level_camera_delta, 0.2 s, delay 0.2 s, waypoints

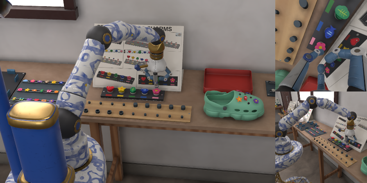R 34 1182 1713, -2 100 0, 18 1 98, 10, tips 0 1 147, 16 9 109, -16 9 109. Base. Camera 1236, -3 58 82, 100 4 0

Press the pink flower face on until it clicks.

R499511495499500500501t500499501i500500499m500500499 B500501500
